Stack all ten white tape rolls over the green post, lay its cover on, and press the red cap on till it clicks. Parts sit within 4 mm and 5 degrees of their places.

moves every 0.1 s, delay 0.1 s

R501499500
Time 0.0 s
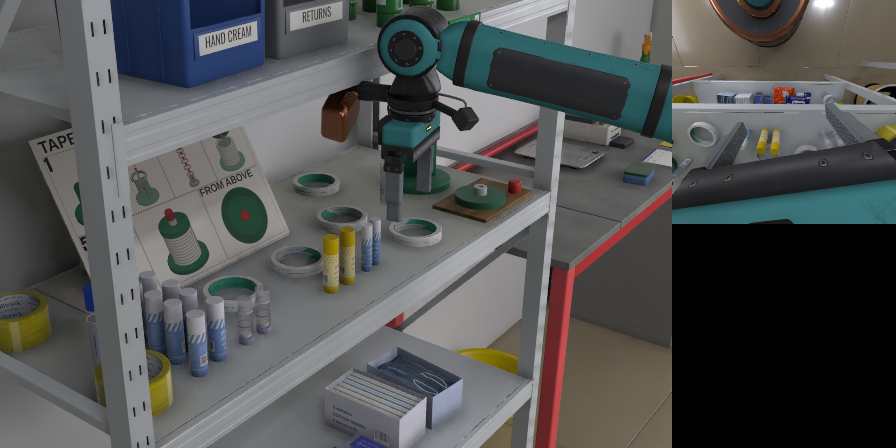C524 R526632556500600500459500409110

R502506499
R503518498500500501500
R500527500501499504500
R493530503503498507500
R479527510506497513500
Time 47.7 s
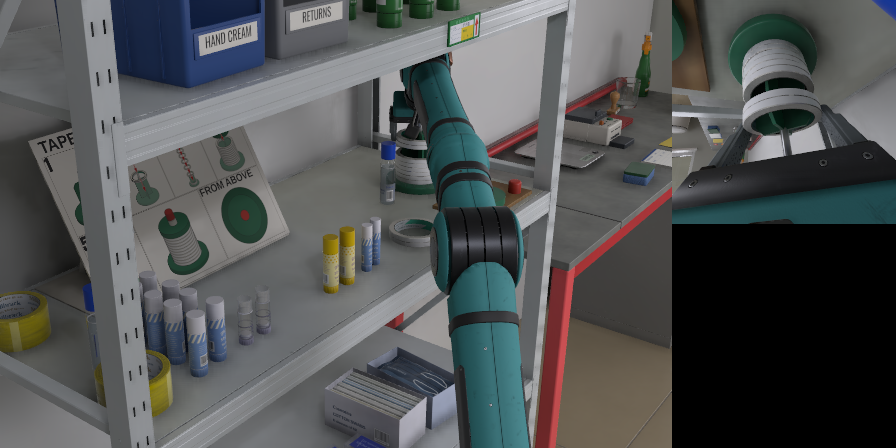C524 R543658709503579561400500506094

hold
R501504499
R501510499
R501514499
R500511499
R500506499
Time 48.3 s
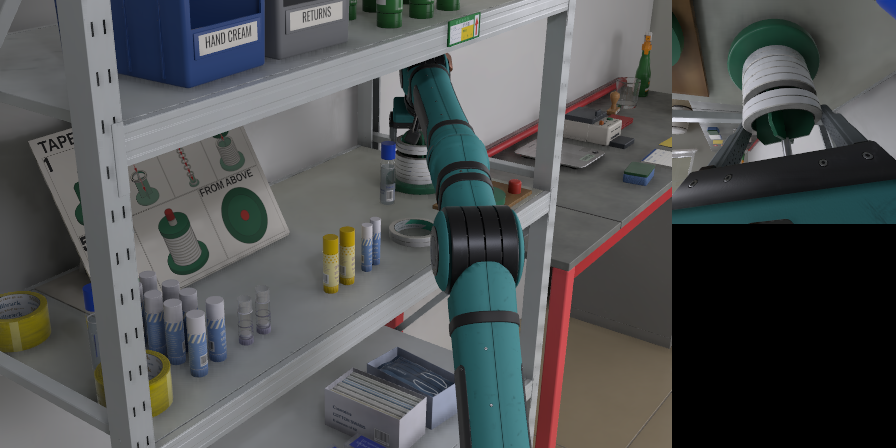C524 R543662709503579561400500506094

R500501499500500500516
hold
R501500499
R501498498
hold
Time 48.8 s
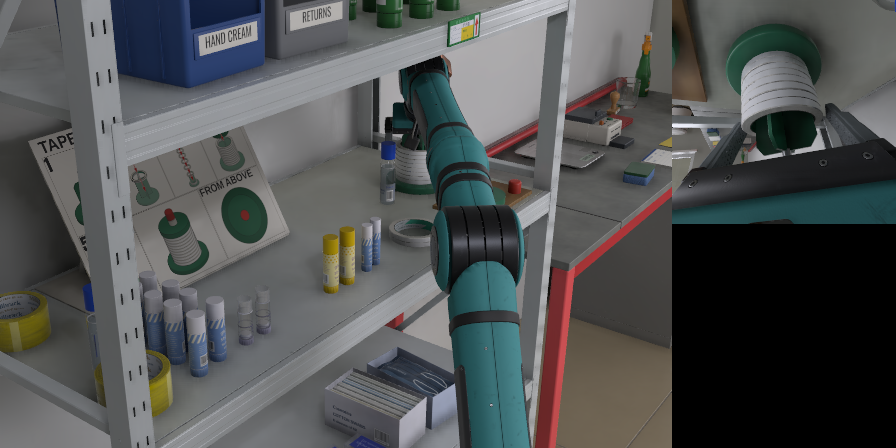C524 R543664709503579561400500506110

hold
hold
R501488494
R501477488
R505470480
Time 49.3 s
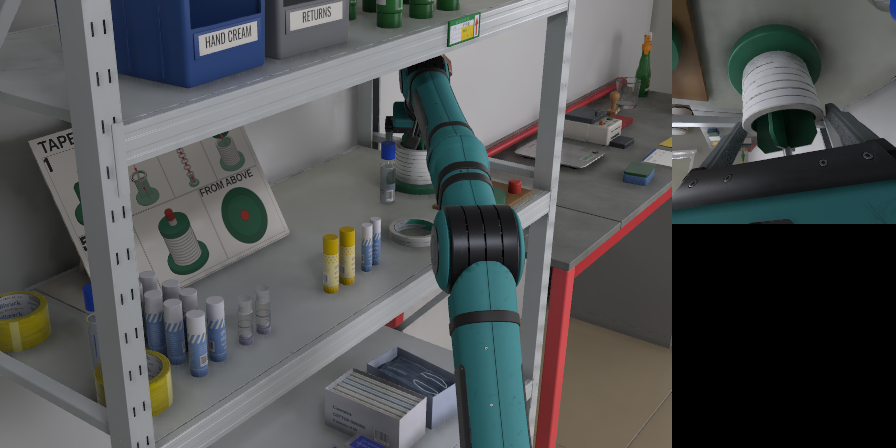C524 R543661708503579561400500506110

R509471473
R516479464
R520485456500501500500
R521493449
R517500446500500500500
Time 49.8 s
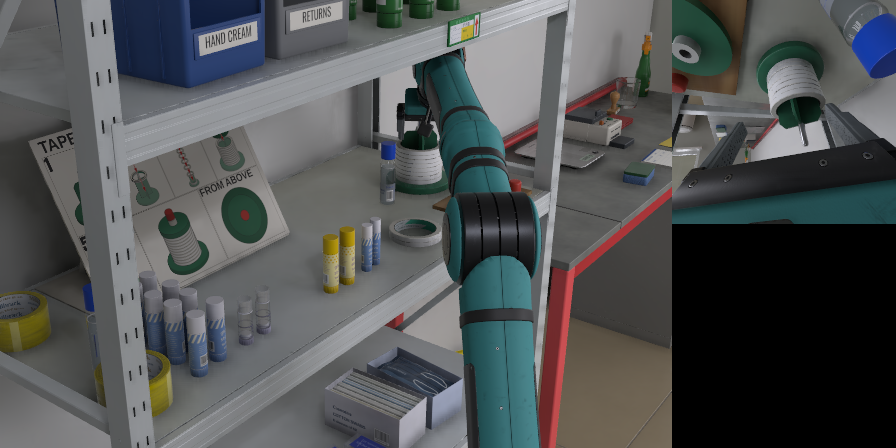C524 R550652692504579562400500506110

R509508443500499500500
R499512440500498500500
R488516436499497500500
R480519433499497500500
R476521433499496500500
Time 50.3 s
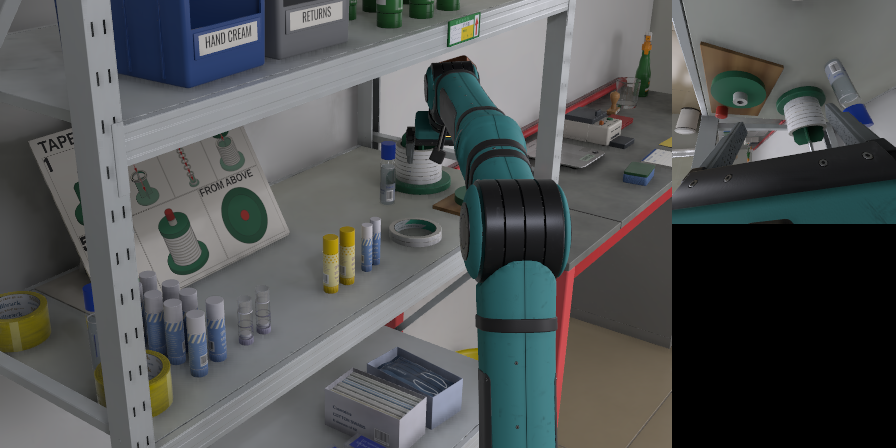C524 R549658665502579562400500503110

R474521434500496500500
R475519439500496500500
R477517446499497500500
R482513457499498500500
R486510468499498500500
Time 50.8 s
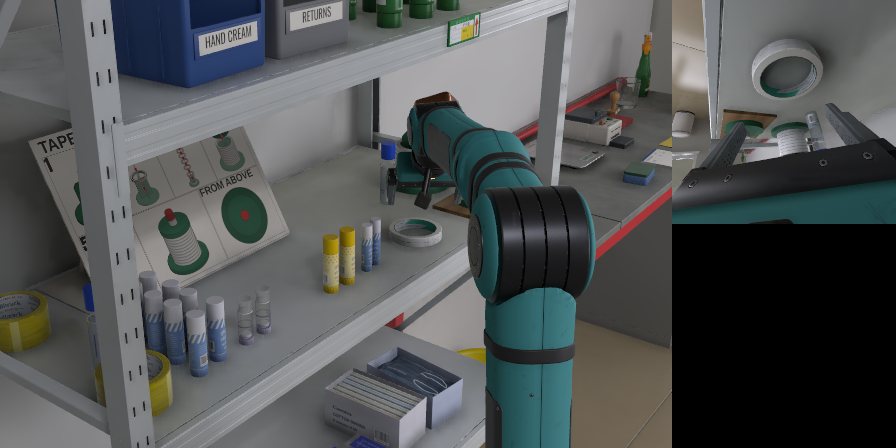C524 R538667640499579562400500498110

R493505481
R497501491
hold
hold
hold
hold
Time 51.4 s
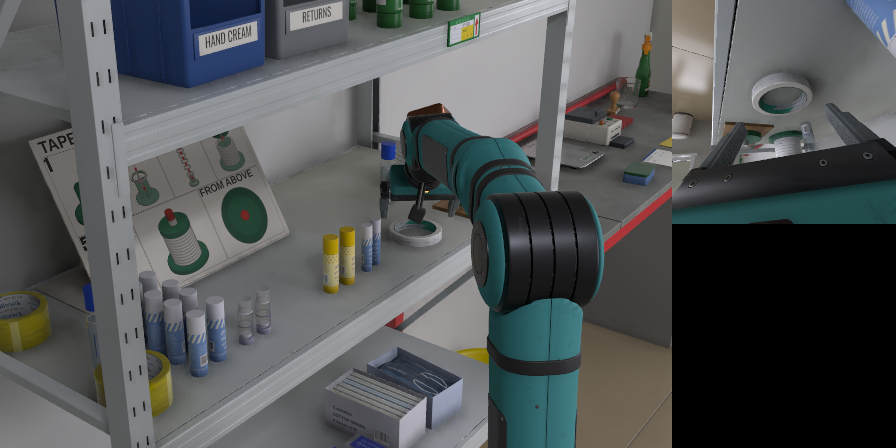C524 R536669635498579561400500497110

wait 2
R500507504
R500516509
R499523512
R500522512
R500519509
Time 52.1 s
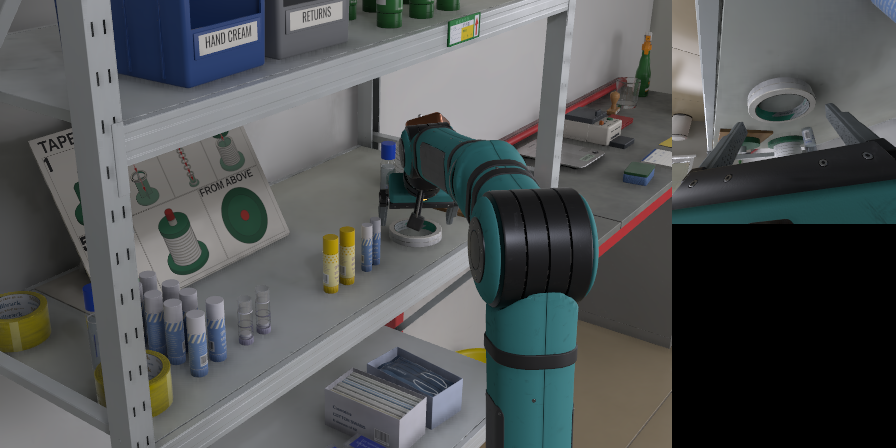C524 R536676639498579561400500497110

R501516507
R500509504
hold
hold
R501498499501500500475
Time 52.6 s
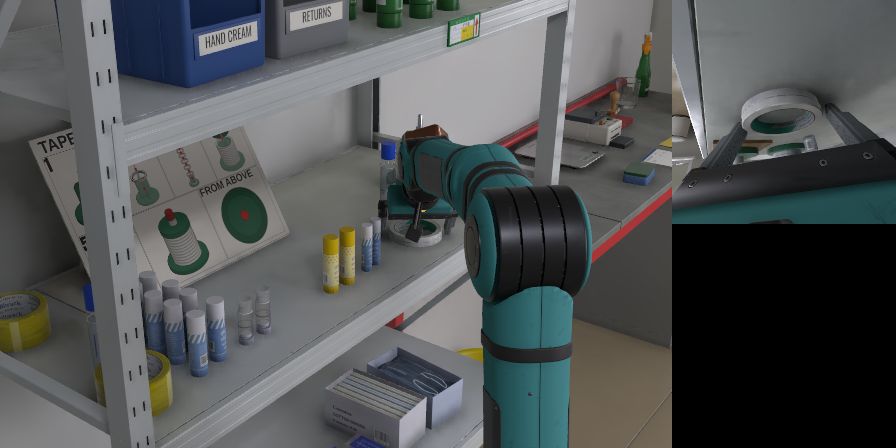C524 R536680641498579561400500497110

hold
hold
hold
hold
hold
hold
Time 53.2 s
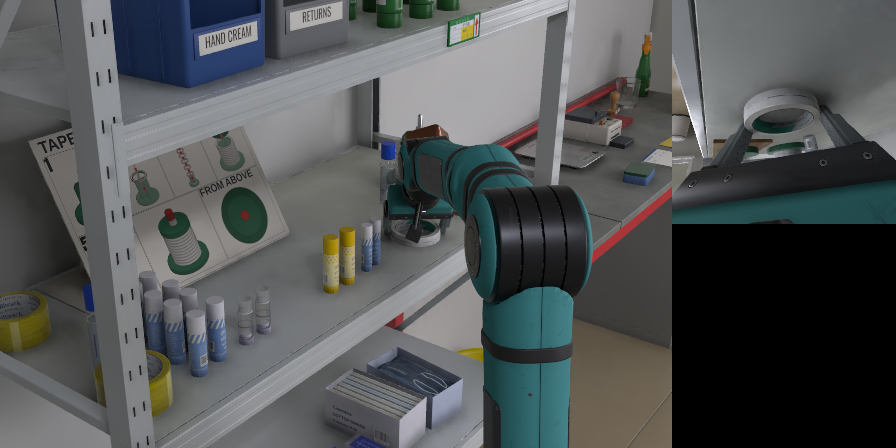C524 R536680642498579562400500497091

R500484500500500500494
R501468502501500500500
R502453510503501500500
R504447520506503500500
R507445536509505500500
R509443549513506500500
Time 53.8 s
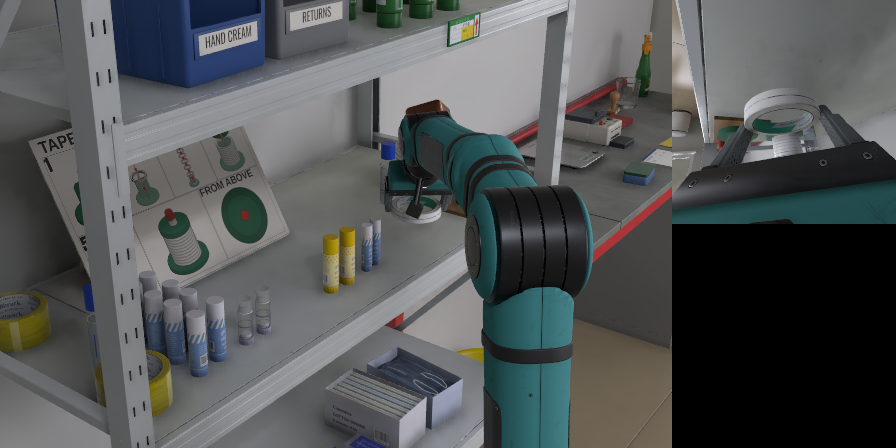C524 R537665646500576565400500499090

R510446559515507500500
R509450563516507499500
R507461565514507499500
R505472567511507499500
R505484568505506499500
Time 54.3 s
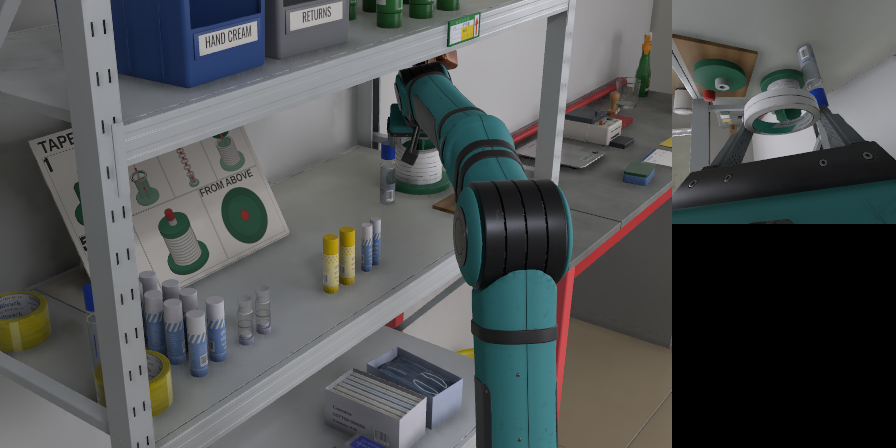C524 R540644673507562578400500509090

R506493569501504500500
R507501563496502501500
R508506555493501501500
R507512542488501502500
R506517530485500502500
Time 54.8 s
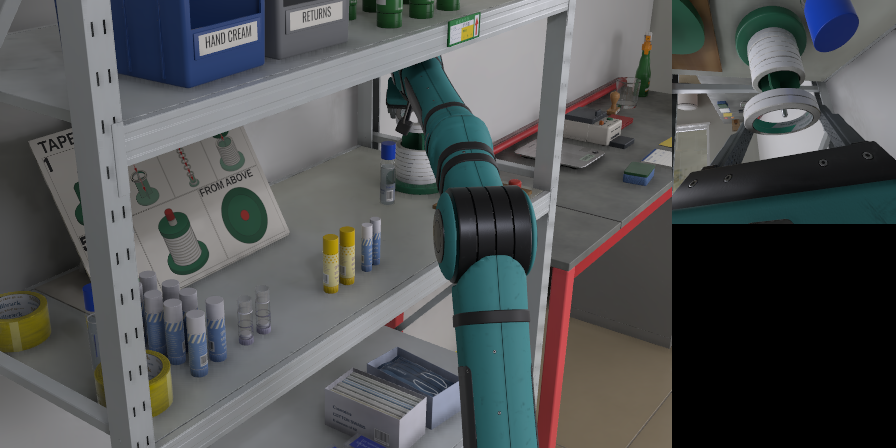C524 R542643702511565575401500514090

R503519517485500503500
R502516507487500502500
R500508501492500501500
hold
hold
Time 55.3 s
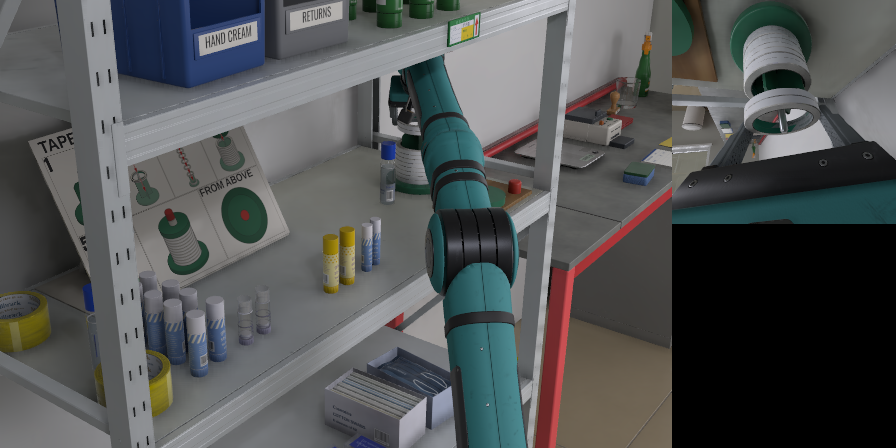C524 R543650708509579561401500514090

R501498498
hold
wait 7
R501502499
R501506499
R501508499
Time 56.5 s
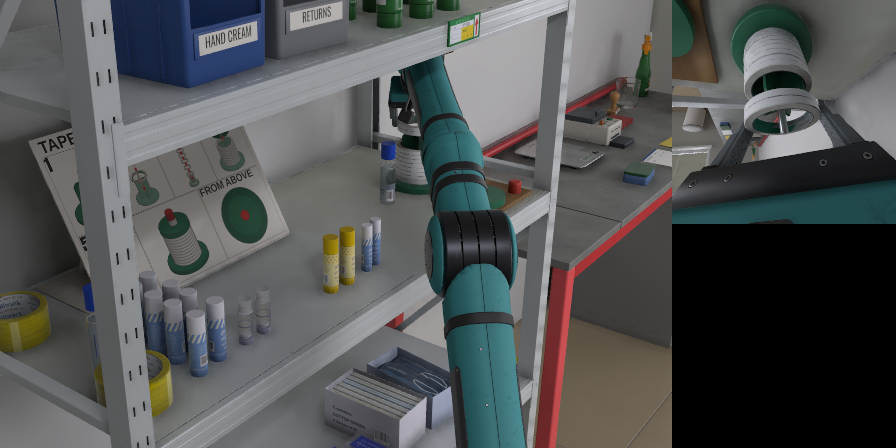C524 R543651708509579561401500514090

R500506499
R500504499
R500504498
R501504498
R500505498
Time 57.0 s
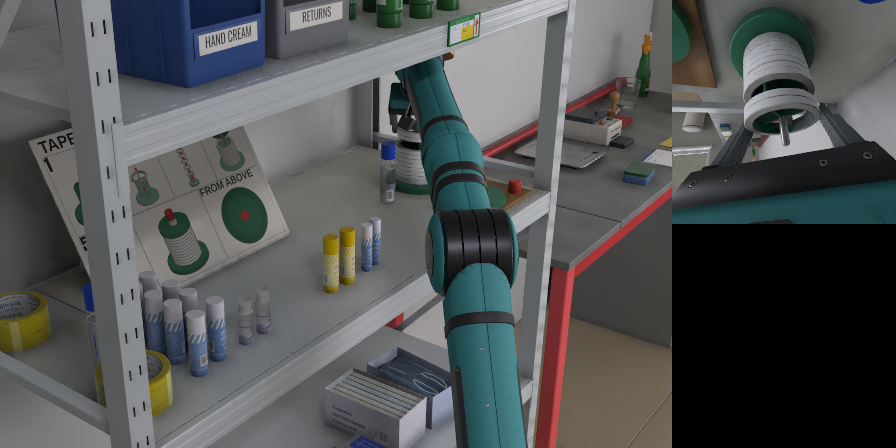C524 R543654708509578561401500514091

R501505499
R501503499
R501502498500500500490
R500502499
R500503499
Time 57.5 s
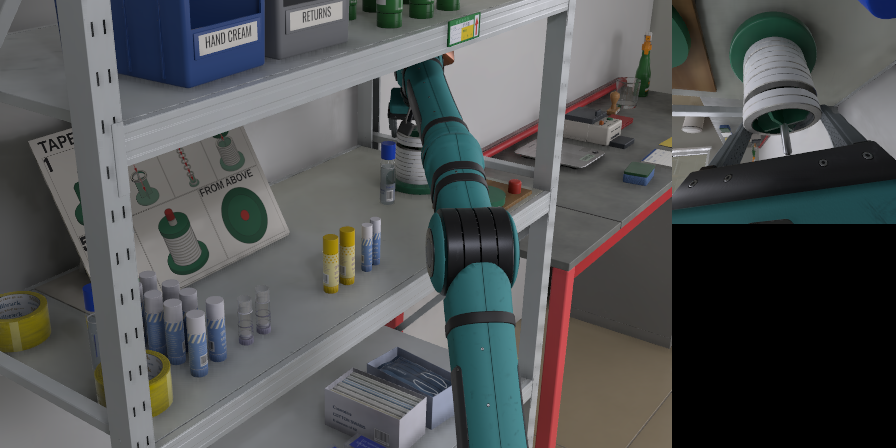C524 R543657709509579561401500514094

R500503499
hold
hold
hold
R501499498
R501501498
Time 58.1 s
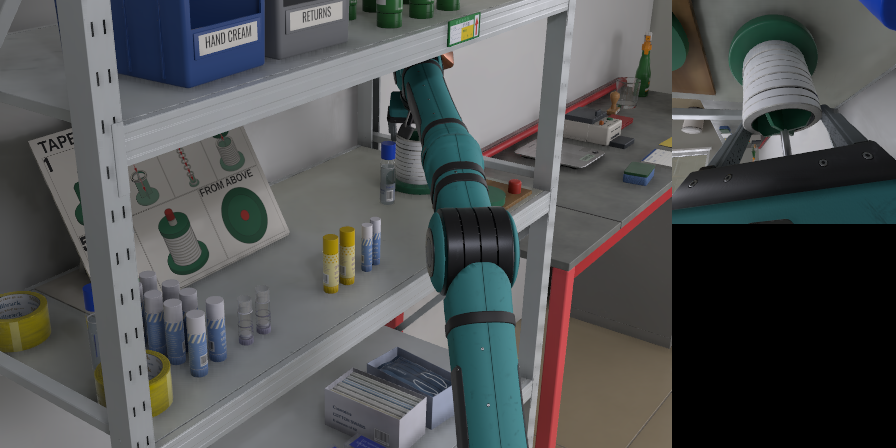C524 R543658709509579561401500514094

hold
R500500498500500500516
hold
hold
hold
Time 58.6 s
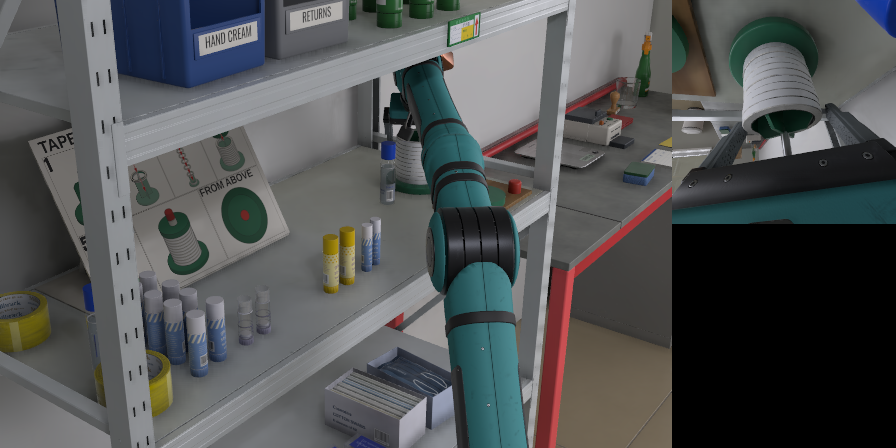C524 R543659709509579561401500514110

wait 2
R501487493
R501476487
R505470479501499500500
R510475474502497500500
R521487467503495500500
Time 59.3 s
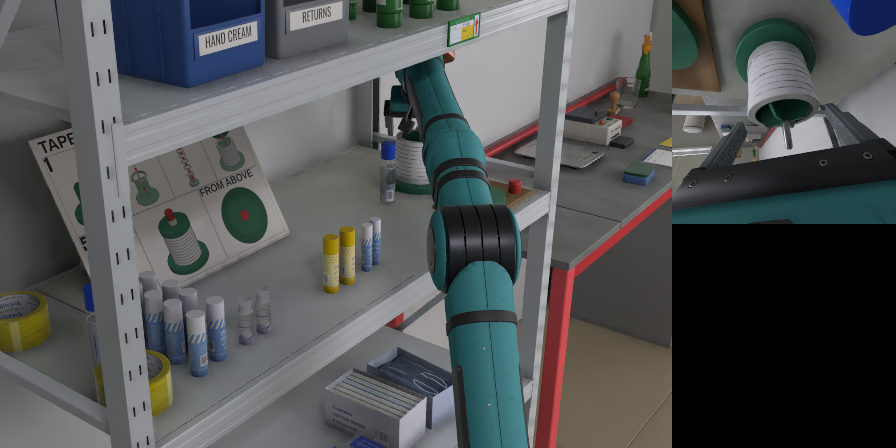C524 R544652704509579561401500514110

R530498460503494500460
R539510453504493500460
R543518450505493500460
R545524451506493500463
R542524455506493500500
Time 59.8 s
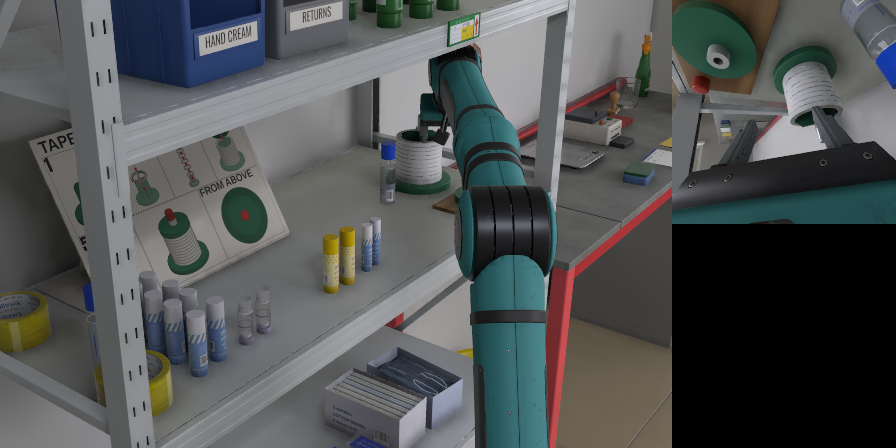C524 R559655686503574567400500504058

R534521464505495500500
R526516473503496500500
R515509484502498500500
R507503492
R502499497
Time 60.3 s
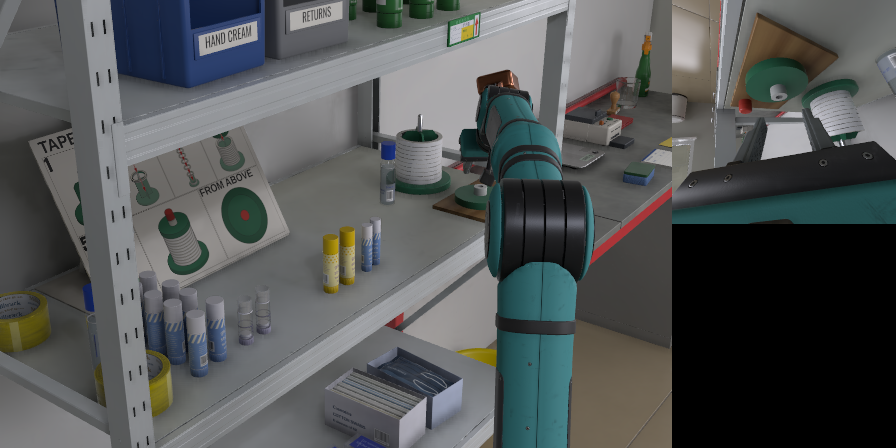C524 R571663673498570572400500497050

hold
hold
hold
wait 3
R500507503
R499516508
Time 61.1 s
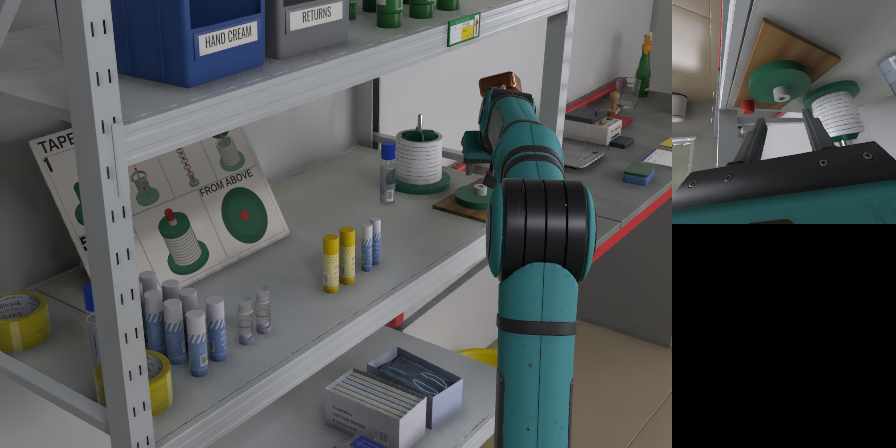C524 R572663673498570571400500497050

R499523511
R500522511
R500518509
R500515507
R500510504
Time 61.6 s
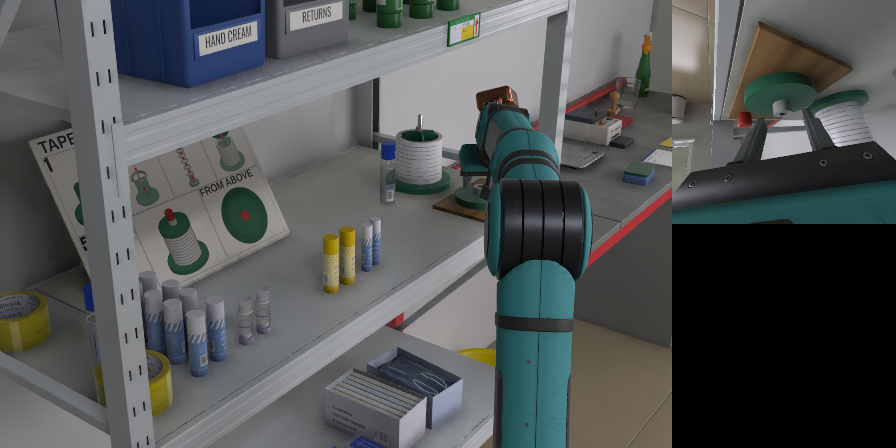C524 R571672678498570571400500497050

hold
hold
hold
R501498499500500500464
hold
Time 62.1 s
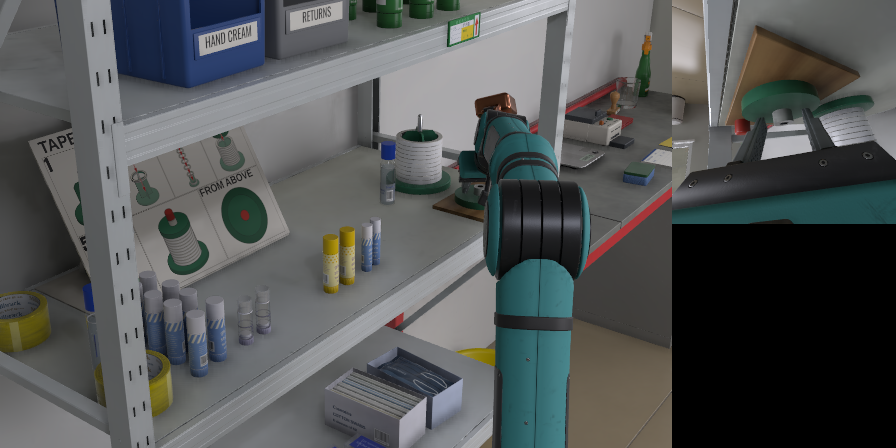C524 R571674679498570571400500497049

hold
R500498499
hold
hold
R500485498
R499472498501499500500
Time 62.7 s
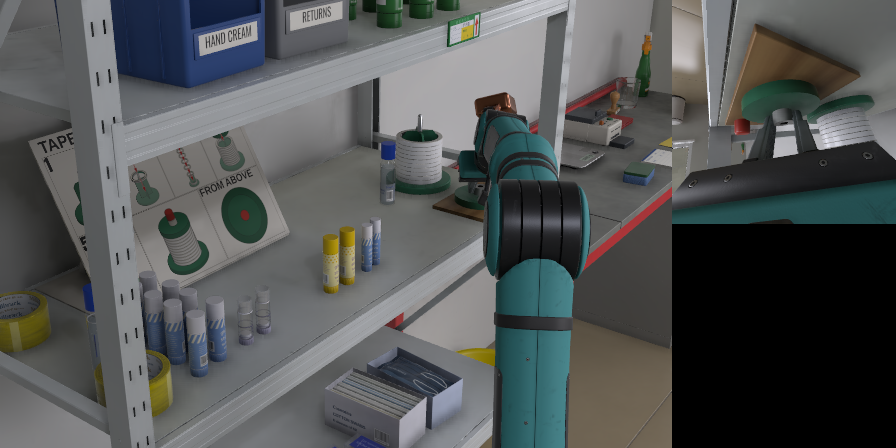C524 R571674679498570571400500497025

R494456499503496500500
R486448500505492501500
R475443502509486501500
R467443504512482502500
R464449508514481503500
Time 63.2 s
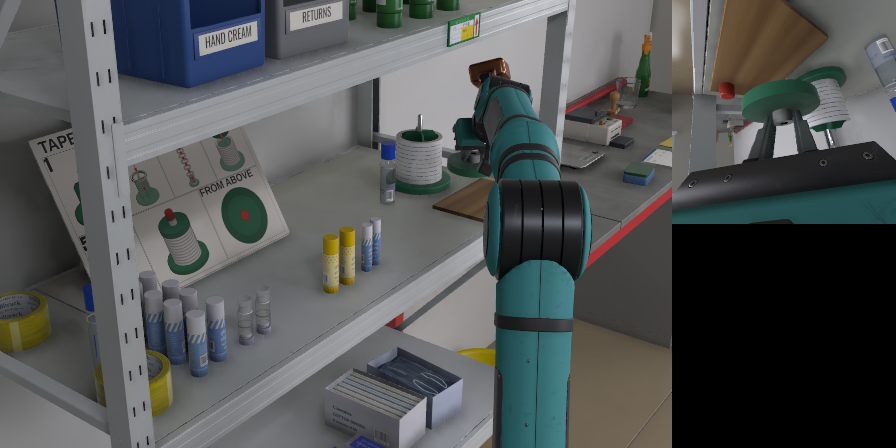C524 R563652680487563576402500482025

R466459512514483504500
R470469518512487504500
R475479522509490503500
R481487523505494502500
R487493521
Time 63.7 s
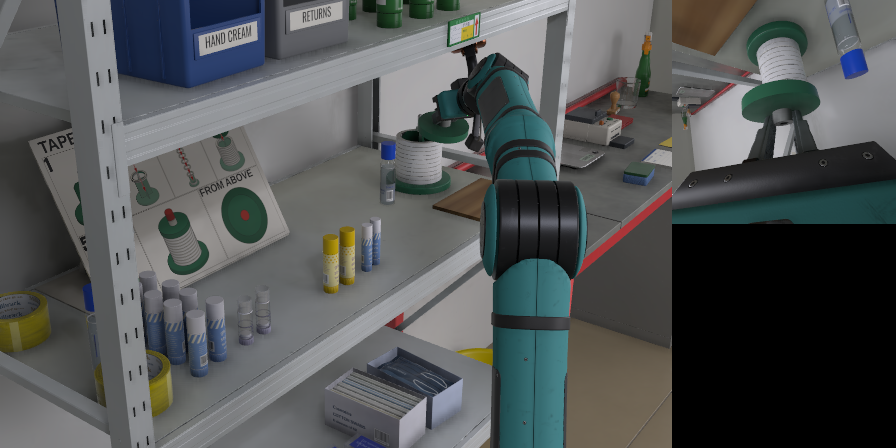C524 R550639688469550581407500464025

R493496513
hold
R500497500501500500500
hold
hold
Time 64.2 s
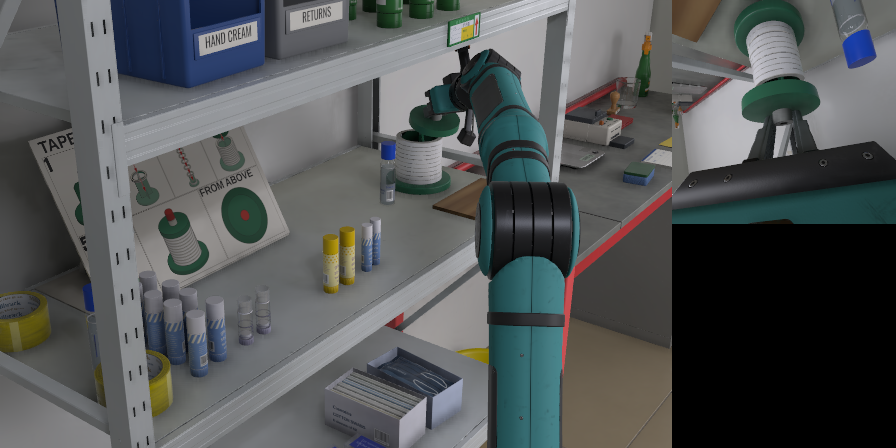C524 R548639692468549581407500463025

hold
hold
R501498498
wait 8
R496499511499500500500
R491499523496500499500
R488501532491500497500
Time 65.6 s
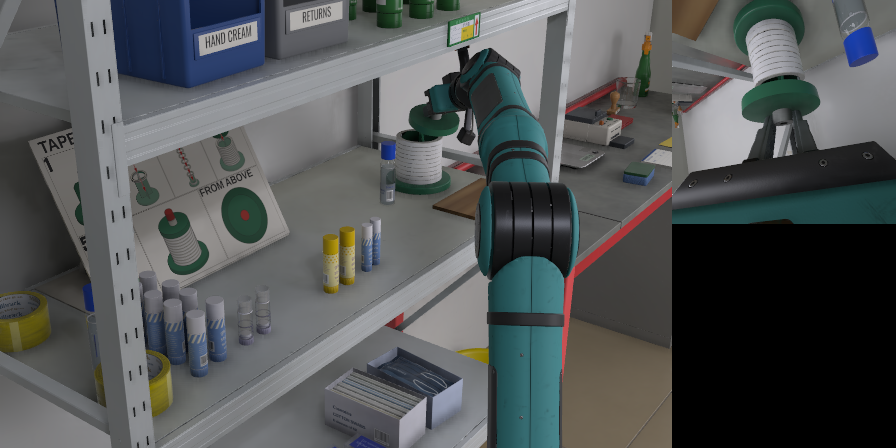C524 R547639695468551580407500463025

R488501531487500495500
R491499524486500494500
R493499517488500495500
R496500511491500496500
R497500507493500497500
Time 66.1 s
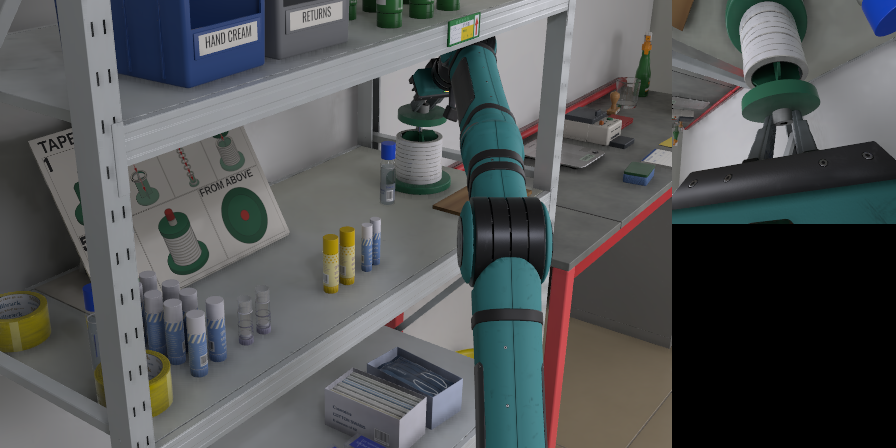C524 R543640706473567569407500463025

hold
R499499501
hold
hold
hold
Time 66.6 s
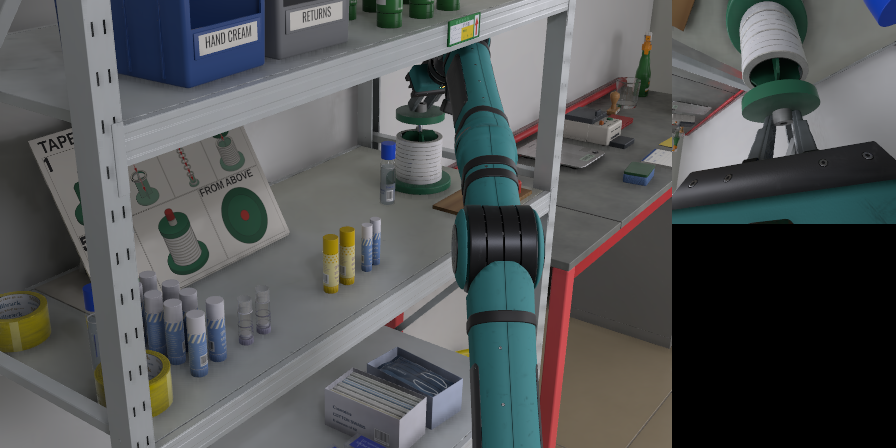C524 R542640708474570566407500463025

R501499499
R501501498
R501503498
R500504498
R500504499
R500505499
R501505499
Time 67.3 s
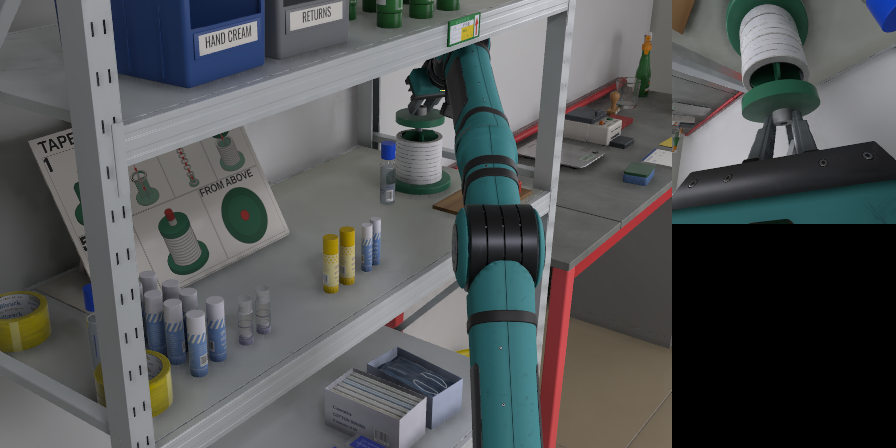C524 R542643708474570566407500463025

R501505498
R501505498
R501505498
R501505498
R501505499
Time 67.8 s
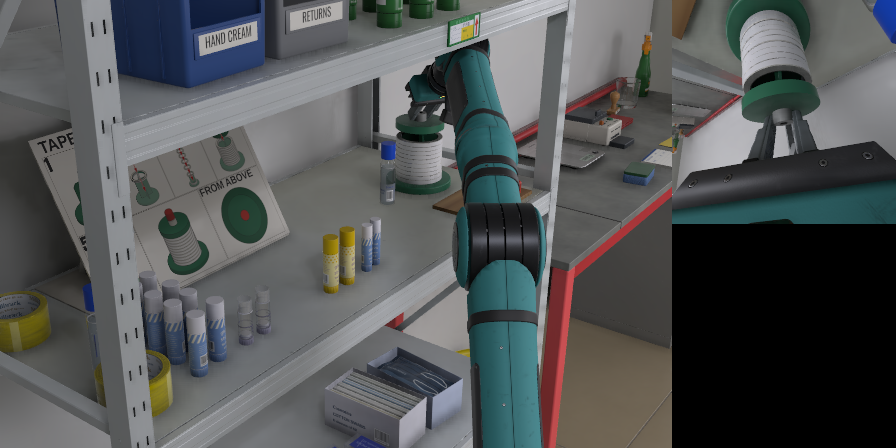C524 R542646708474570566407500463025

R500505498
R500505499
R500505498
R501505498
R501505498
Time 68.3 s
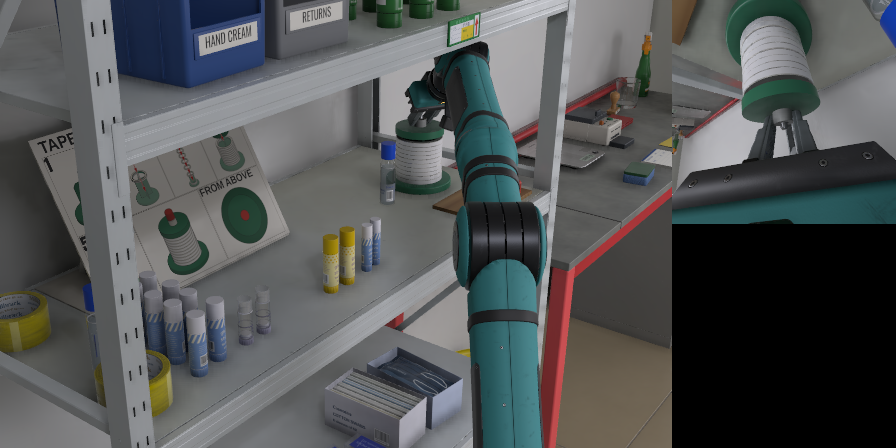C524 R542649708474570566407500463025

hold
hold
R500499499
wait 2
R500499499500500500525
hold
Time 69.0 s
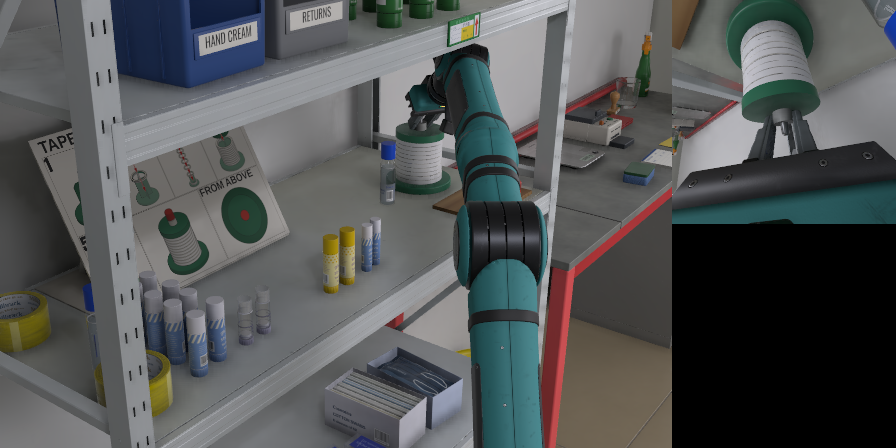C524 R542650708474570566407500463025

hold
hold
hold
hold
R505490490
R510482481501501500500
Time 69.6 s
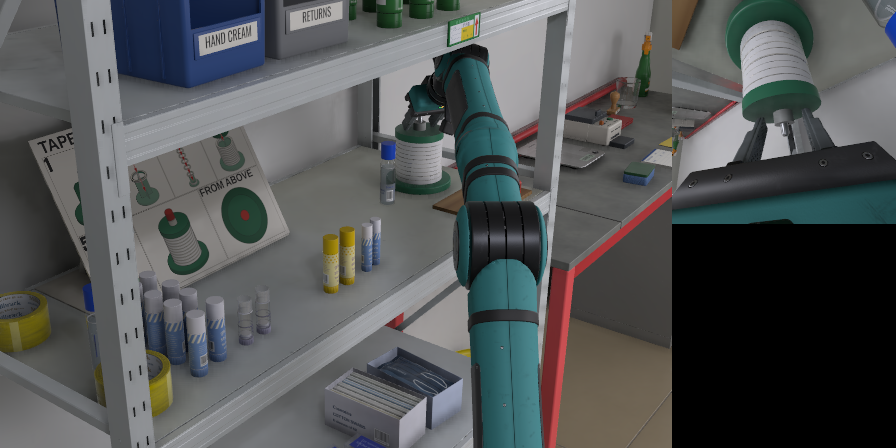C524 R543650707474570566407500463050

R519480473502505501500
R526488471502509501500
R539503472501515501500
R551515473500521500500
R563526473499527500500
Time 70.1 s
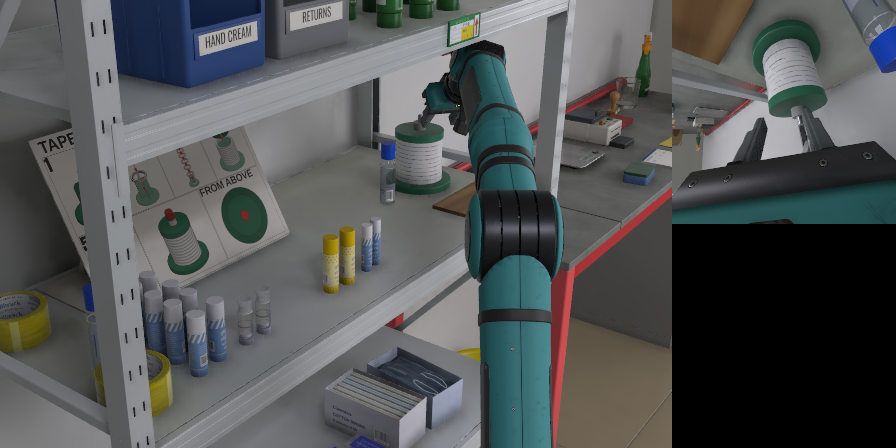C524 R556648696484569571402499479050

R568533473499531499500
R568536475498531499500
R562534478499529499500
R550528483499524499500
R538520487499518499500
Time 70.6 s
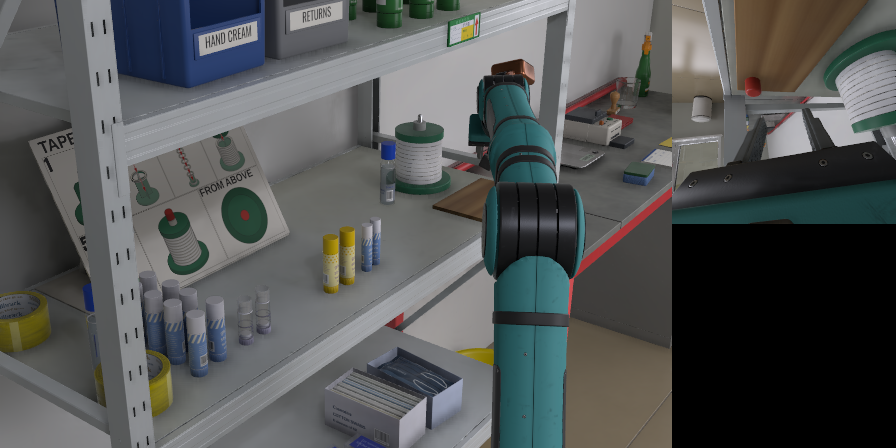C524 R584663686515570570402499522050

R523510491499511499500
hold
hold
R500499499500500500500
hold
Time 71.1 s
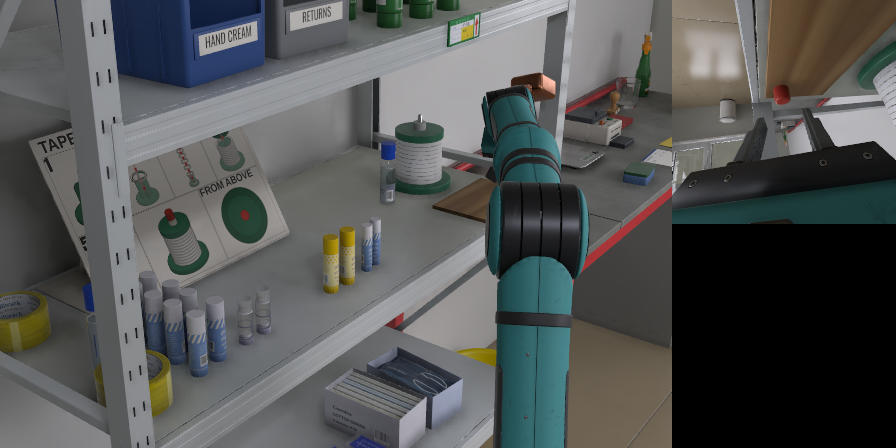C524 R589666684522570568405500531050

hold
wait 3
R501507504
R502516508
R503523512
R504522511
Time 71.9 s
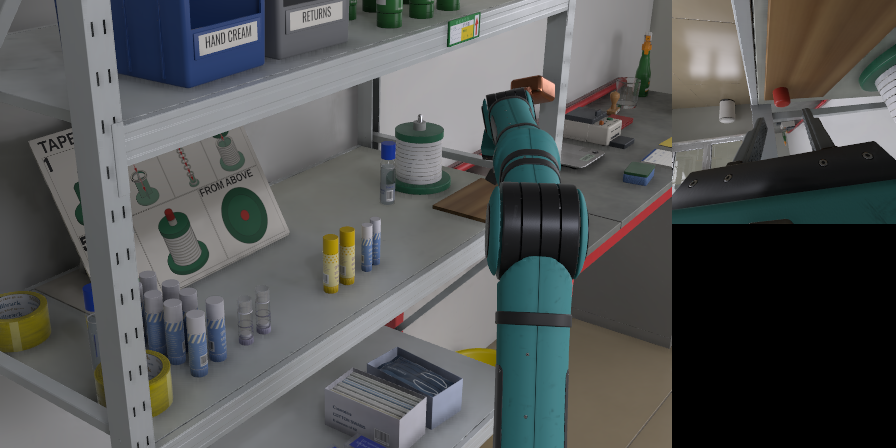C524 R590670687522570568405500531050

R504518509
R504515506
R502508503
R501502501
hold
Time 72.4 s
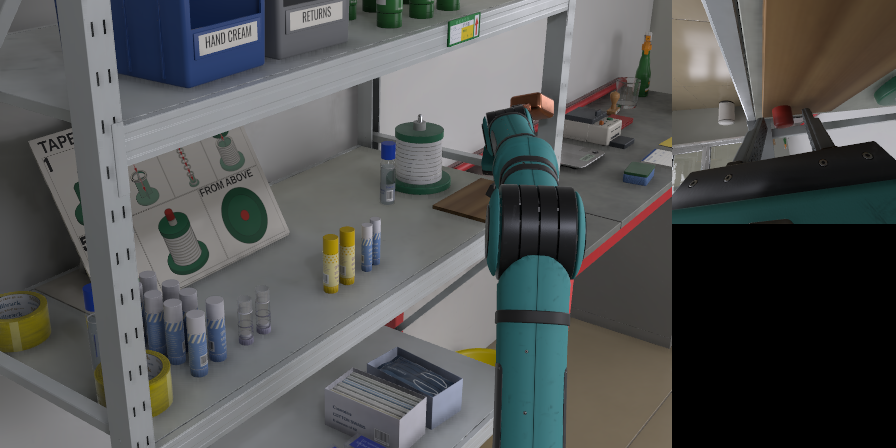C524 R591677690522570568405500531050

R500498499500500500462
hold
hold
hold
hold
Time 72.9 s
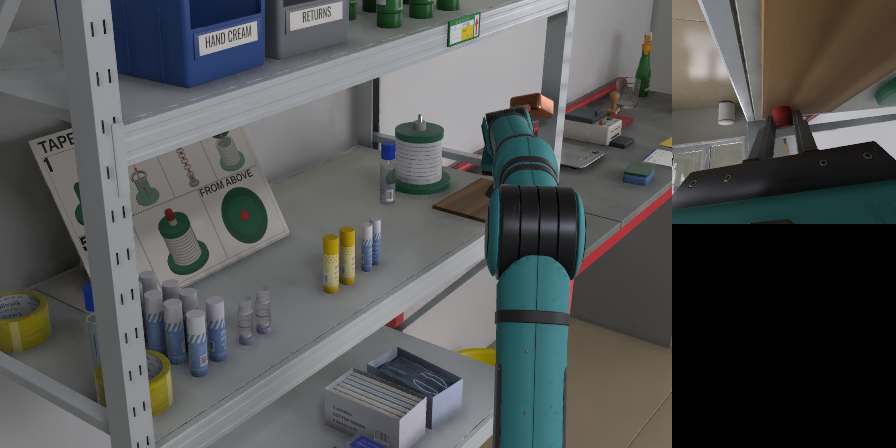C524 R591677690522570568405500531025

hold
R500486499
R498472499501499500500
R491457501503494499500
R483452503505489499500
R473451509507482499500
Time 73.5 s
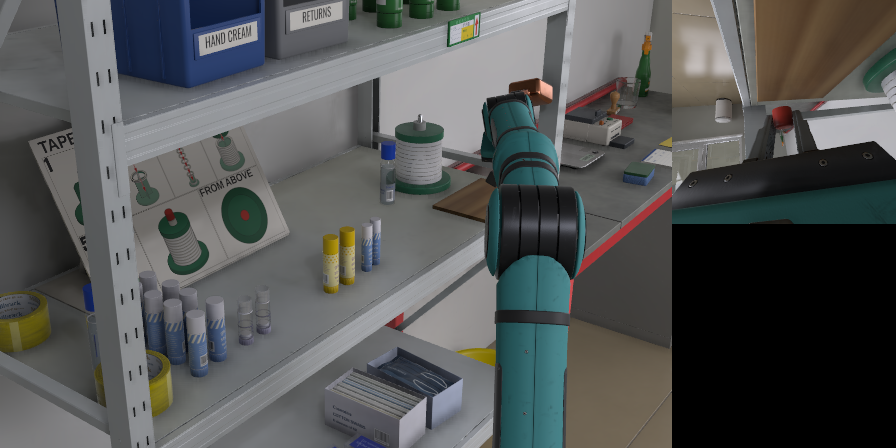C524 R588666691519568570403500525025

R467454514508476499500
R462457518508471500500
R460461519508470501500
R456462520507470501500
R451464520506471501500
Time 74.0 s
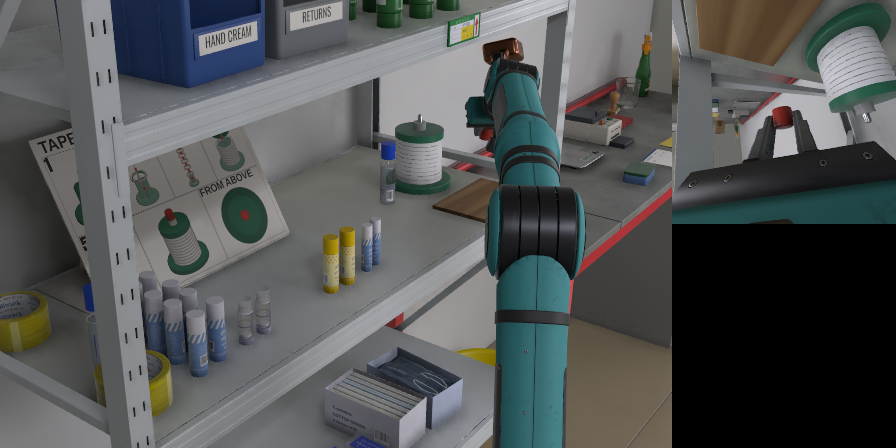C524 R571647699489560579401500485025

R448472518502477501500
R449480515498484500500
R453489512494492499500
R457495511491497497500
R465500508490499497500
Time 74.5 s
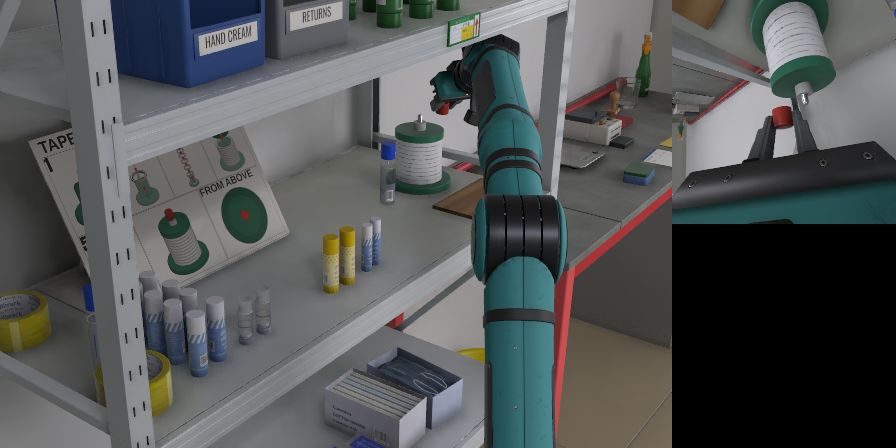C524 R549639706472564572407500463025

R474502506491500497500
R486502503
R494500500498500499500
R499498498
hold
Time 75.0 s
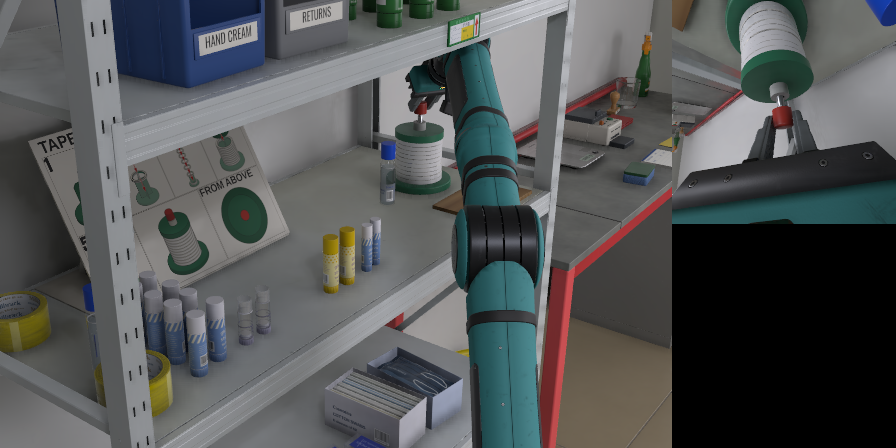C524 R542641708474570566407500463025

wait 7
R501499499
R501502499499500500500
R501504499
R500505498
R500505498
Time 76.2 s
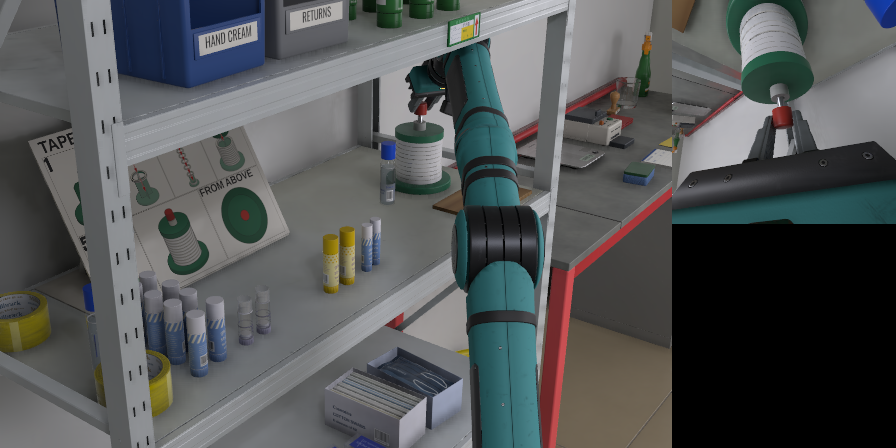C524 R542642708474571566407500463025

R500505498
R501504499
hold
hold
R500498498
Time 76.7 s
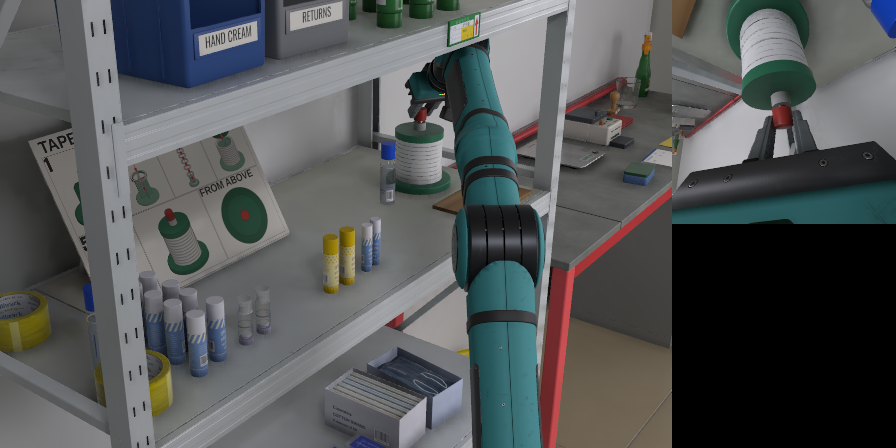C524 R542644708474571565407500463025

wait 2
R501500499
R501503499
R501505499
R500507500
R500509501
